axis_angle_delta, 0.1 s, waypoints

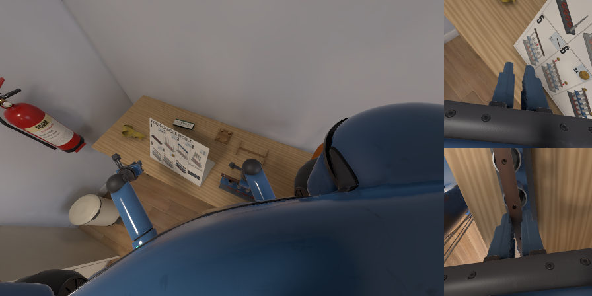R 253 -219 962, -1 -1 -100, 70 -72 0, 15. L 550 276 1013, 70 -6 -71, -8 -100 0, 16. Base. Camera 92 -25 1739, 46 -18 -87, -37 -93 0

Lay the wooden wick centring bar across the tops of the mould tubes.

right position: 0.0 0.0 -0.4; rotation: 0.35 -0.87 -0.34 0.8; gripper: 0.0
left position: 0.0 0.1 0.0; rotation: -0.79 0.04 -0.61 0.3
base: 0.0 0.0 0.0
